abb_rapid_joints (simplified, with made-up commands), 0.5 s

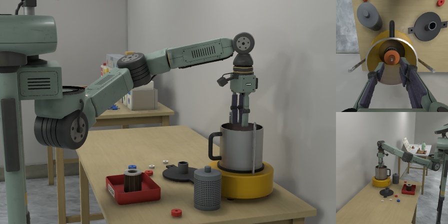R joints -48 110 83 72 73 103 152, 803 101 244, 0 0 -100, -2 100 0, 39. Torso joints 613. Base. Camera 153 -1314 557, 27 95 -19, 96 -27 0
MoveAbsJ [-48.3,110.1,82.5,72.0,73.0,102.8,151.7], v10, fine, tool0;
g_MoveTo 38.7;
Set_torso [612.7];
Set_base [0.0,0.0,0.0];

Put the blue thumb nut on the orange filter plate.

MoveAbsJ [-58.3,112.9,78.9,77.5,69.5,104.9,154.4], v150, fine, tool0;
g_MoveTo 43.7;
Set_base [-0.1,0.0,0.0];
